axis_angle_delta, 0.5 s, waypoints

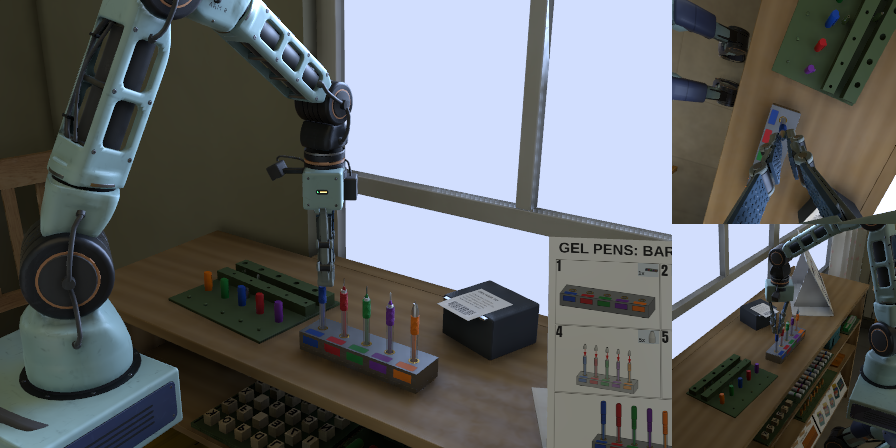R 442 -98 138, 0 0 -100, 87 49 0, 10. Camera -509 -759 644, 78 52 -34, 56 -83 -1

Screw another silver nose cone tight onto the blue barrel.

position: -0.7 0.0 0.0; rotation: 0.00 0.00 -1.00 66.9; gripper: 0.0
